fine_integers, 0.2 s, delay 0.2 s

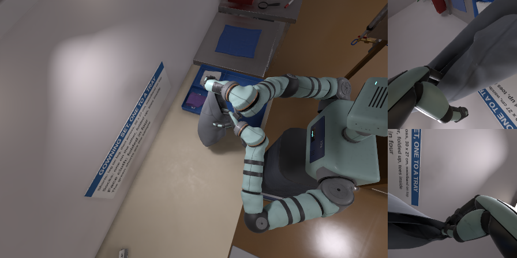R 561 -37 644, 21 -79 -58, 97 10 21, 0, tips 15 34 105, 18 41 105, 4 36 104. L 534 33 469, 95 10 -29, -11 99 -3, 30, tips 13 -18 105, 18 -61 106, 4 -60 106. Base. Camera 466 385 1213, 18 -35 -92, -96 -25 -10
56124,-3731,64424,15905,15911,-5868,0,1524,3400,10451,1827,4118,10517,355,3617,10447,53449,3292,46929,-1287,18582,482,3018,1281,-1765,10476,1778,-6053,10557,368,-6035,10555,0,0,0

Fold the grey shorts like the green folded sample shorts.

56085,-3712,64474,15900,15907,-5879,10,1919,7483,7611,1361,1180,8599,538,2326,9515,53168,3344,45777,-1388,18572,584,3041,1256,-1692,10473,1782,-6050,10559,366,-6031,10558,0,-20,-2
